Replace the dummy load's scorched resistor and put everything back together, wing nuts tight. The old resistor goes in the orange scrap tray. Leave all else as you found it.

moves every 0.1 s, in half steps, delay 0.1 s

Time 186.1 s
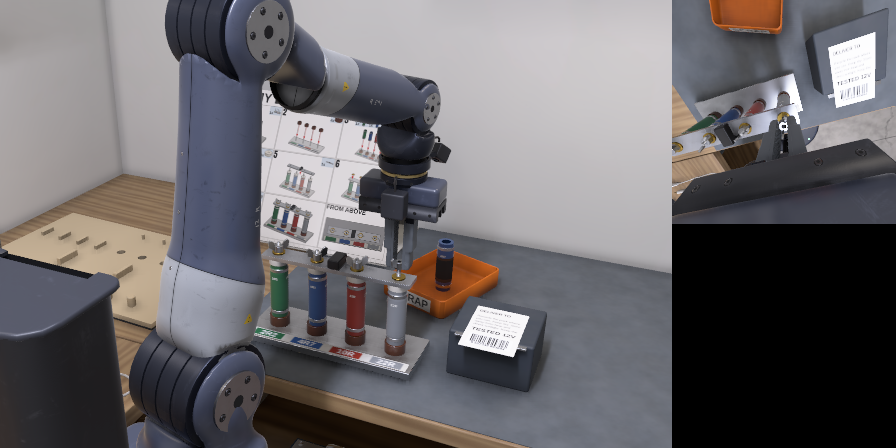C524 R524628493500600499591500459012e475534433

hold
R501500498
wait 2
R500502500
R500506500500508500500
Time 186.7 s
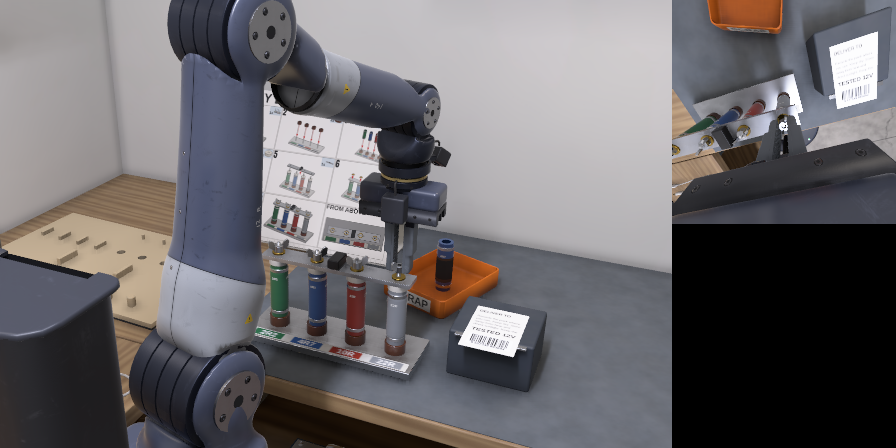C524 R524629493500600500591500459012e476534433

R501504498500544500500
R501502498500582500500
R501500498501600498500
R501500498500604500500
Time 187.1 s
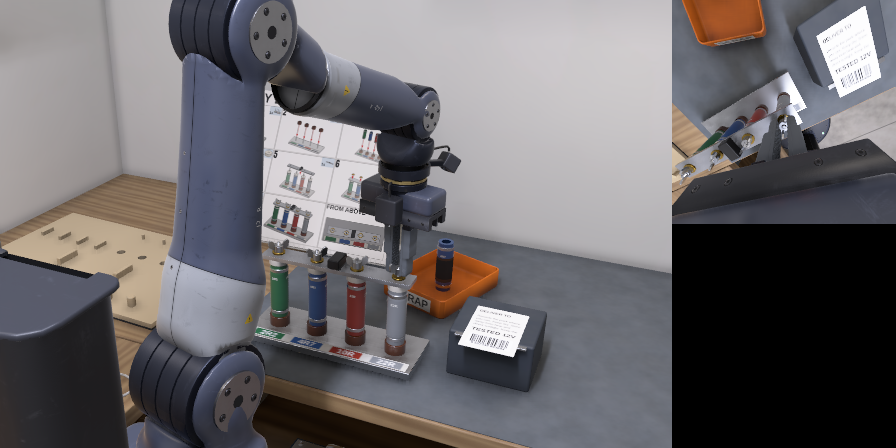C524 R524630493499600500574500433012e476534433

R501500498500604500500
R501500498500604500500
R501500498500606500500
R501500498500598500500
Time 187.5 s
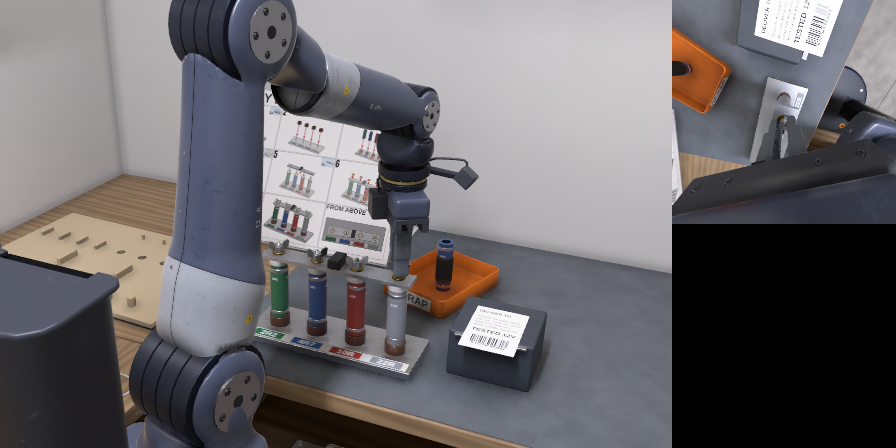C524 R524630493499600500505500400012e476534433

R501500498500560500500
R501500498500520500510
R501500498500504500506
hold
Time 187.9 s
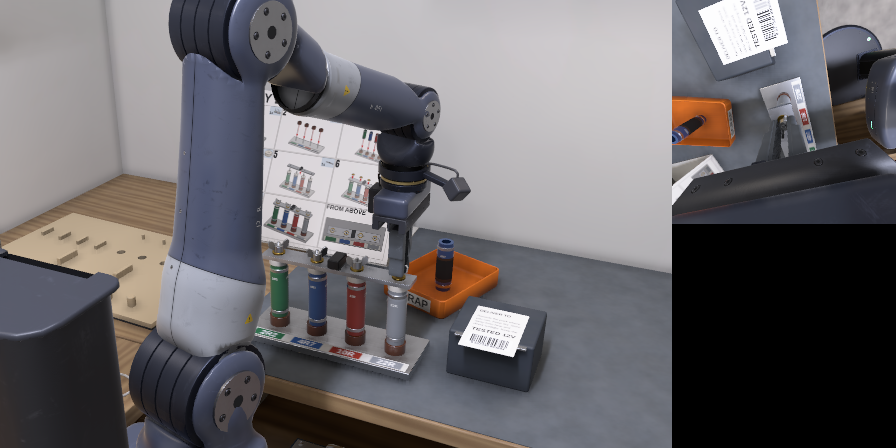C524 R524630493499600500459500409015e476534433

hold
R500496500
R500478500
R500460503
